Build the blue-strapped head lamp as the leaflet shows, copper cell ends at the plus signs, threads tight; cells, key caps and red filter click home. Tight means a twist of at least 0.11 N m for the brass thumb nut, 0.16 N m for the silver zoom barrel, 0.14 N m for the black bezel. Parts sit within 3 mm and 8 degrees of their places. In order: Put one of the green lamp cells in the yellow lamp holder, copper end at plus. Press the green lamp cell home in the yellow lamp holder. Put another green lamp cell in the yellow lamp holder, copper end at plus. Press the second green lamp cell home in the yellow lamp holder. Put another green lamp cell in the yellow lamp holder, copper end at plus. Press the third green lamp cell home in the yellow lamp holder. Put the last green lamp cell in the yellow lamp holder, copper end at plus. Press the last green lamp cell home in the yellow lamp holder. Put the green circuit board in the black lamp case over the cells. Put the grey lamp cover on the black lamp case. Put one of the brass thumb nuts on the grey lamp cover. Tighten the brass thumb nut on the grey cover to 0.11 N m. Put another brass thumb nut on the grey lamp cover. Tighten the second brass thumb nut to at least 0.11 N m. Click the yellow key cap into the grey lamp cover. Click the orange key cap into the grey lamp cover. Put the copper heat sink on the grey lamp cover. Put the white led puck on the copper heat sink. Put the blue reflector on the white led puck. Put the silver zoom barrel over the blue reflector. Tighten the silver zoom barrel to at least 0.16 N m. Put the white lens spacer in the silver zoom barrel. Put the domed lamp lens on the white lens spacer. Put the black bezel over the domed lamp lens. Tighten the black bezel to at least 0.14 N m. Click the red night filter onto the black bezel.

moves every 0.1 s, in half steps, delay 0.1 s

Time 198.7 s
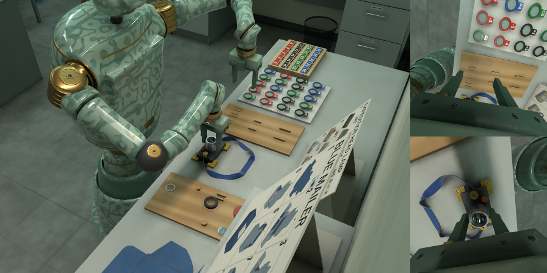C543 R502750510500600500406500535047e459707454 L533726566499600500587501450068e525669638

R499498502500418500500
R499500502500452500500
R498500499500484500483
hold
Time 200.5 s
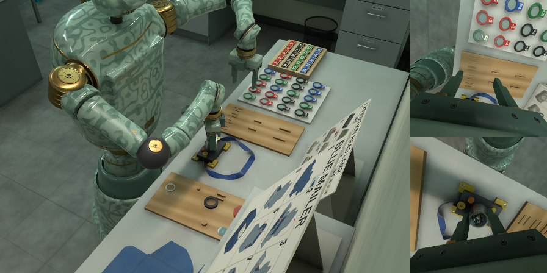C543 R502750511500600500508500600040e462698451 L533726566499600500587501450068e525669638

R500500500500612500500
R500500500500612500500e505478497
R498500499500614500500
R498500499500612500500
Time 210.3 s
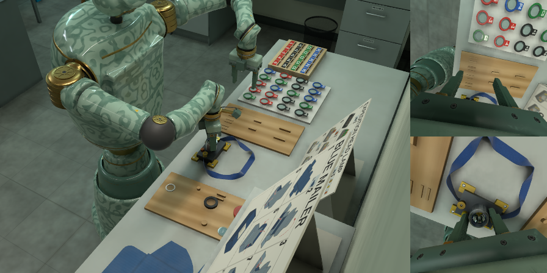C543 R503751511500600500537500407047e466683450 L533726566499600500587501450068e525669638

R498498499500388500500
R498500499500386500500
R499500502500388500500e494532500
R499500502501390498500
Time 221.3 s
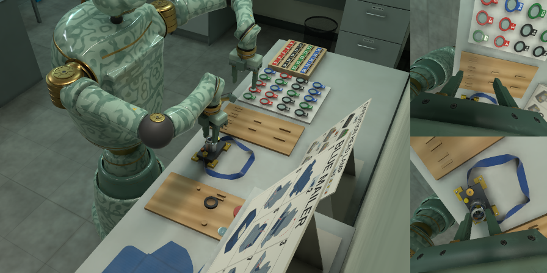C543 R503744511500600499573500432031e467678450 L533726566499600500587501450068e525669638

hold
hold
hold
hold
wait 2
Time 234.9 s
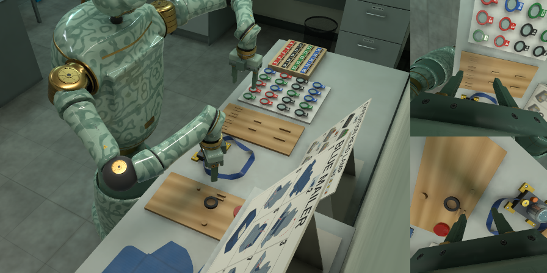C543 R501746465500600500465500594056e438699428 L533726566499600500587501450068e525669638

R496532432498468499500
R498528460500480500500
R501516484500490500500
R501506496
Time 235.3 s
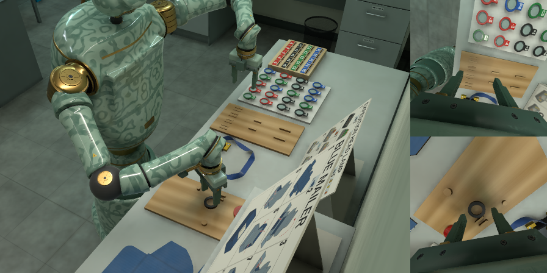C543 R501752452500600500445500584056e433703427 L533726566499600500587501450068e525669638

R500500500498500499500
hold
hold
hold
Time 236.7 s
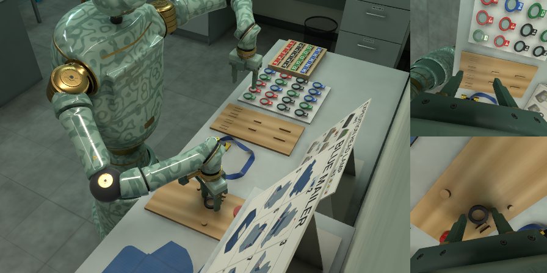C543 R501758452500600499445501584056e433706428 L533726566499600500587501450068e525669638

hold
R498498499
R498498499500500500496
hold
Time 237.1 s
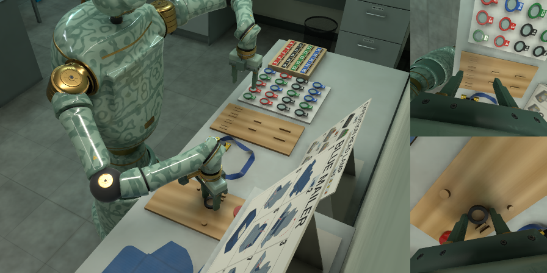C543 R500758452500600499445500584045e433706428 L533726566499600500587501450068e525669638

R500498500500500500497
hold
hold
R500500500500500500490
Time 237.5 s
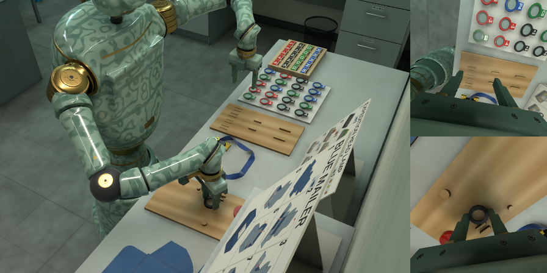C543 R501758452500600499445500584044e433706428 L533726566499600500587501450068e525669638

hold
hold
hold
R497488501
R499474504500498500500
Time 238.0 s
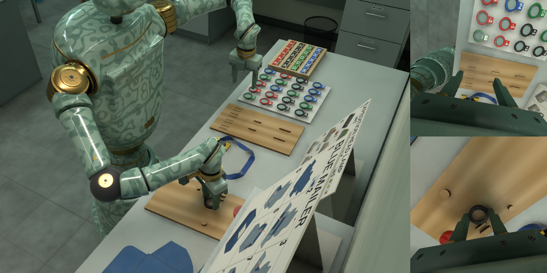C543 R501757452500600499445500584043e433706428 L533726566499600500587501450068e525669638

R499460523500490500500
R501450551500478500500
R502450580500464500500
R502456601499454502500
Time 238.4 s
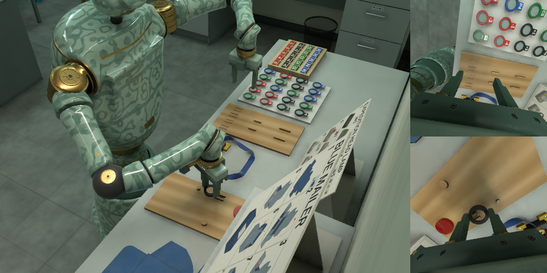C543 R501747462500600499432501573043e438701429 L533726566499600500587501450068e525669638

R501466611499448502500
R502472614502448501500e559498546
R501476618502448501500e560502555
R501482616500448500500
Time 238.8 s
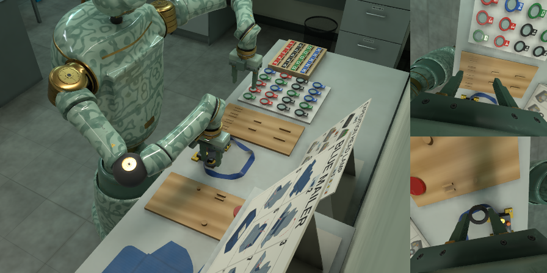C543 R502741487500600499409500541043e451699438 L533726566499600500587501450068e525669638

R502490614500448500500
R502500606502452501500
R502514574503468499500
R500524540501482498500
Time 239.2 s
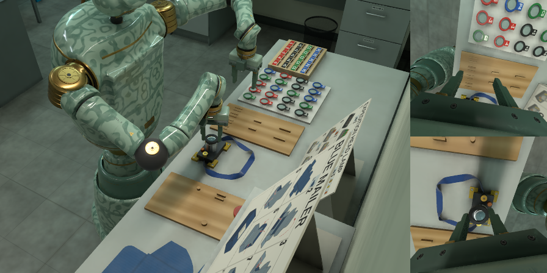C543 R503741509500600499400500509043e461701452 L533726566499600500587501450068e525669638

R498518514
R499506504
R500500500502500501500
hold
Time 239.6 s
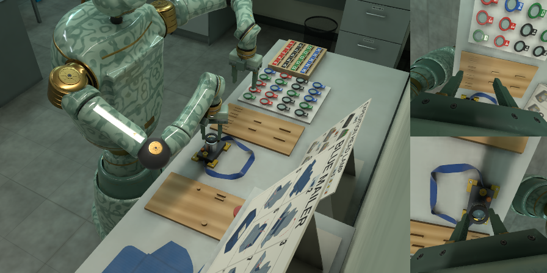C543 R502743511500600499400500505043e461703454 L533726566499600500587501450068e525669638

hold
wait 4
R498500499
R498504499498500499500
R497508501
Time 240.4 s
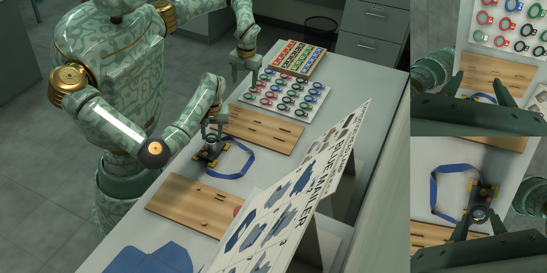C543 R502743511500600500400500505043e461704454 L533726566499600500587501450068e525669638

R497508501
R498506499
R500504500
R500502500
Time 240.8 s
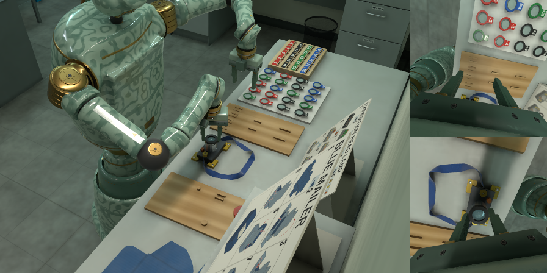C543 R502745511500600499400500505043e461705454 L533726566499600500587501450068e525669638

hold
hold
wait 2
R498500499500540500500
R498500499500582500500e504484493
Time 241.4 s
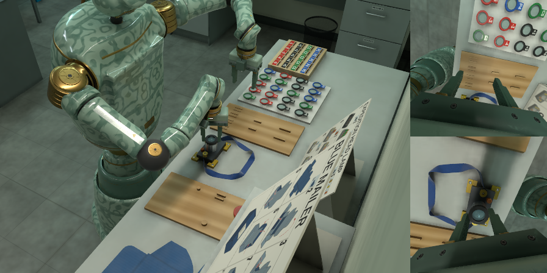C543 R502745511500600499402500517043e461704454 L533726566499600500587501450068e525669638

R498500499500600500500
R500500500500606500500
R500500500500610500500
R498500499500610500500
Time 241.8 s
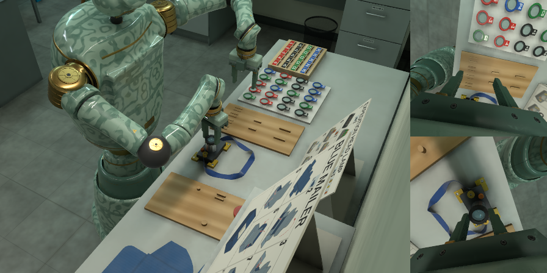C543 R502745511500600499444501583043e463698452 L533726566499600500587501450068e525669638

R498500499500610500500e504476493
R498500499500610500500
R500500500500610500500
R500500500500610500500
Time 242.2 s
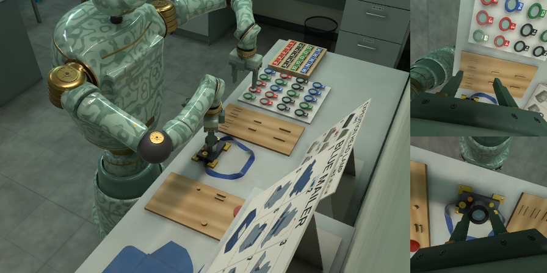C543 R502745511500600499524501597043e464691450 L533726566499600500587501450068e525669638

R498500499500610500500
R498500499500610500500e505478497
R498500499500610500500
R498500499500610500500
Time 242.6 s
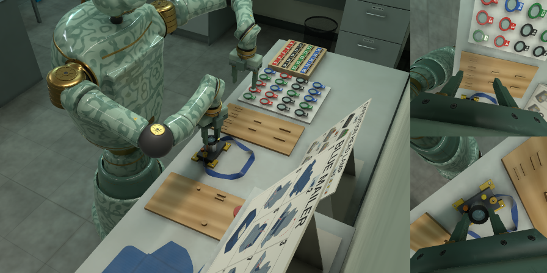C543 R502745511500600500589500546043e465685449 L533726566499600500587501450068e525669638

R500500500500610500500
R500500500498610499500
R500500500498610499500
R498500499500610500500e503476503
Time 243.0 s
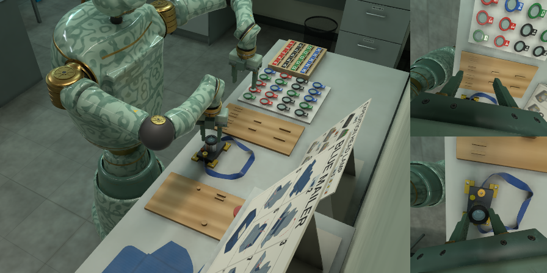C543 R502745511500600499593500464043e466678450 L533726566499600500587501450068e525669638

R498500499500608500500
R498500499500610500500
R499500502500610500500
R499500502500610500500
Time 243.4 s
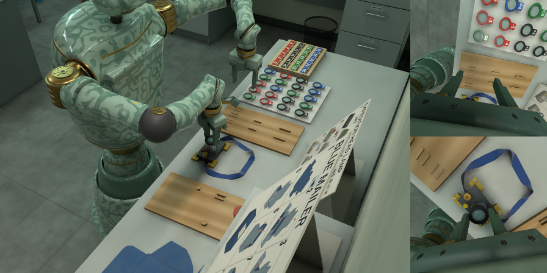C543 R502745511500600499536500407043e467672451 L533726566499600500587501450068e525669638

R500500500500610500500
R498500499500610500500
R498500499498610499500
R500500500498608499500e505474512
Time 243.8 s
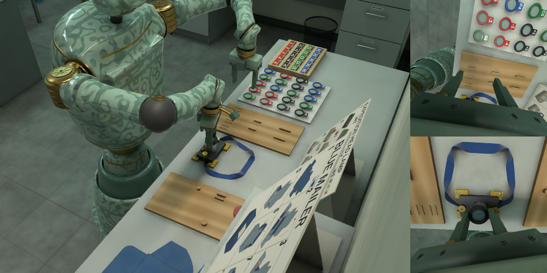C543 R502745511500600499454500411043e468664453 L533726566499600500587501450068e525669638

R500500500500596500500
R500500500500580500510
R500500500500548500507
R500498500
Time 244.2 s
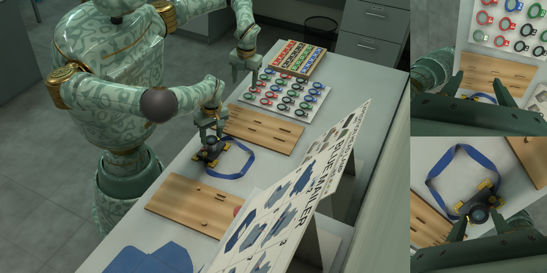C543 R503745511500600500413500451050e469660455 L533726566499600500587501450068e525669638

hold
R498498499500492500500
R498500499500458500500
R499500502500420500500
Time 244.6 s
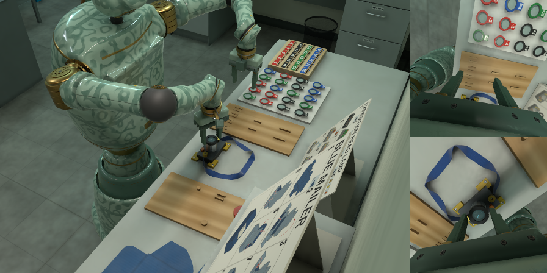C543 R502745511500600500420500440050e468661454 L533726566499600500587501450068e525669638

R500498500498400499500
R498498499498390499500
R497500501500388500500
R500500500500388500500
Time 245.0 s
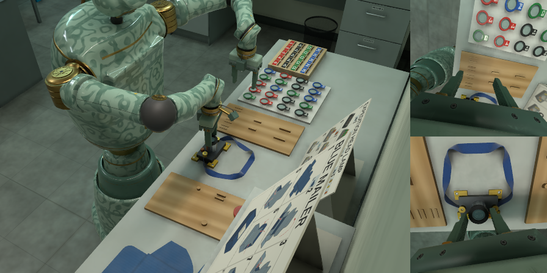C543 R502745511500600499488499401050e468668452 L533726566499600500587501450068e525669638

R500500500500388500500
R500500500500388500500
R500500500500386500500
R498500499500386500500
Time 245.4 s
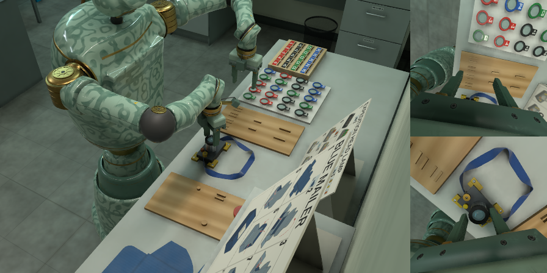C543 R502745511500600500568500426050e467675450 L533726566499600500587501450068e525669638

R498500499498388499500
R499500502498388499500e494536498
R499500502500388500500
R498500499500388500500
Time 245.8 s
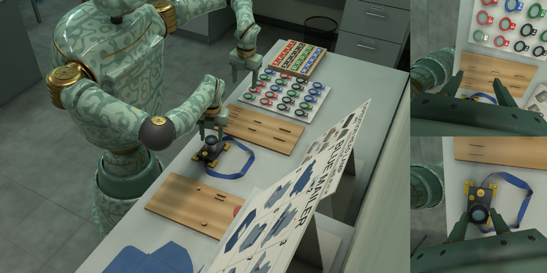C543 R502745511500600499600500503050e466682450 L533726566499600500587501450068e525669638

R498500499500388500500
R499498502500388500500
R500498500500388500500
R498500499500386500500
